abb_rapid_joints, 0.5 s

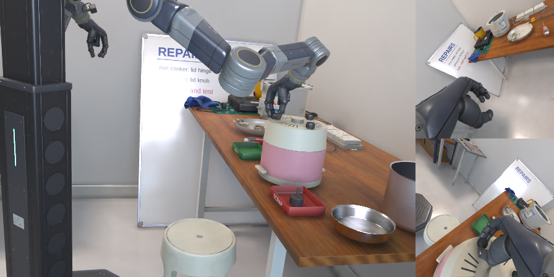R joints 81 63 -69 70 93 -89 -76, 432 -448 207, 0 0 -100, 51 86 0, 19, tips 15 31 124, 23 64 125, 6 65 125, -10 40 59, -21 40 54. L joints 60 33 -30 127 41 -115 -3, 385 310 314, 0 0 -100, -100 9 0, 23, tips 15 -28 124, 24 -66 126, 7 -66 125, -10 -40 66, -22 -39 60. Torso joints 637. Base. Camera -731 -883 460, 83 48 -28, 52 -85 9
T_ROB_R: MoveAbsJ [81.4,62.7,-69.4,70.0,93.1,-89.3,-75.7], vmax, fine, tool0;
T_ROB_R: g_MoveTo 18.5;
T_ROB_R: Set_thumb [14.8,30.8,123.6];
T_ROB_R: Set_index [23.4,63.8,125.1];
T_ROB_R: Set_middle [5.8,64.8,125.1];
T_ROB_R: Set_ring [-9.9,40.2,59.1];
T_ROB_R: Set_little [-21.0,40.5,53.7];
T_ROB_L: MoveAbsJ [60.0,33.5,-30.1,127.5,40.7,-115.4,-3.0], vmax, fine, tool0;
T_ROB_L: g_MoveTo 23.4;
T_ROB_L: Set_thumb [15.4,-27.8,124.2];
T_ROB_L: Set_index [24.1,-66.3,125.9];
T_ROB_L: Set_middle [6.5,-66.0,124.7];
T_ROB_L: Set_ring [-10.2,-40.0,66.1];
T_ROB_L: Set_little [-21.6,-38.6,59.8];
Set_torso [637.3];
Set_base [0.0,0.0,0.0];

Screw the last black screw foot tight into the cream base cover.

T_ROB_R: MoveAbsJ [96.1,51.8,-75.1,98.1,60.1,-70.8,-12.5], vmax, fine, tool0;
T_ROB_R: g_MoveTo 3.5;
T_ROB_R: Set_thumb [16.7,46.6,118.7];
T_ROB_R: Set_index [22.0,55.6,122.4];
T_ROB_R: Set_middle [5.5,56.3,122.0];
T_ROB_R: Set_ring [-9.9,41.1,56.7];
T_ROB_R: Set_little [-21.6,41.9,50.5];
T_ROB_L: MoveAbsJ [60.0,33.4,-30.2,127.4,40.6,-115.3,-3.0], vmax, fine, tool0;
T_ROB_L: g_MoveTo 23.5;
T_ROB_L: Set_thumb [15.2,-27.6,124.2];
T_ROB_L: Set_index [24.1,-66.2,125.9];
T_ROB_L: Set_middle [6.6,-66.1,124.7];
T_ROB_L: Set_ring [-10.2,-39.9,66.0];
T_ROB_L: Set_little [-21.4,-38.6,59.9];
